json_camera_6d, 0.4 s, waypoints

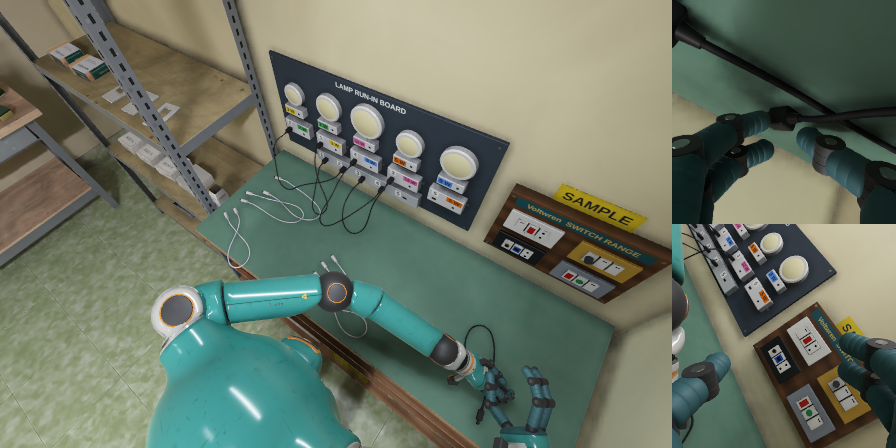R 352 310 684, 1 -87 49, 46 -43 -78, 79, tips 0 -48 146, 12 47 147, -12 48 147. L 438 426 882, 78 54 31, 10 -60 80, 17, tips 0 18 145, 12 -18 147, -12 -14 146. Base. Camera 1024, -7 -55 -83
{"right": {"position": [0.352, 0.310, 0.684], "rotation": [-0.888, -0.235, -0.396, 0.460, -0.433, -0.775], "gripper": 0.079, "thumb": [0.000, -0.048, 0.146], "index": [0.012, 0.047, 0.147], "middle": [-0.012, 0.048, 0.147]}, "left": {"position": [0.438, 0.426, 0.882], "rotation": [-0.616, 0.594, 0.518, 0.095, -0.596, 0.797], "gripper": 0.017, "thumb": [0.000, 0.018, 0.145], "index": [0.012, -0.018, 0.147], "middle": [-0.012, -0.014, 0.146]}, "base": [0.000, 0.000, 0.000]}

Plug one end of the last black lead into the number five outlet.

{"right": {"position": [0.352, 0.310, 0.684], "rotation": [-0.888, -0.235, -0.396, 0.460, -0.433, -0.775], "gripper": 0.080, "thumb": [0.000, -0.048, 0.146], "index": [0.012, 0.048, 0.147], "middle": [-0.012, 0.047, 0.146]}, "left": {"position": [0.438, 0.429, 0.885], "rotation": [-0.616, 0.594, 0.518, 0.095, -0.596, 0.797], "gripper": 0.011, "thumb": [0.000, 0.013, 0.143], "index": [0.012, -0.013, 0.145], "middle": [-0.012, -0.013, 0.145]}, "base": [0.000, 0.000, 0.000]}
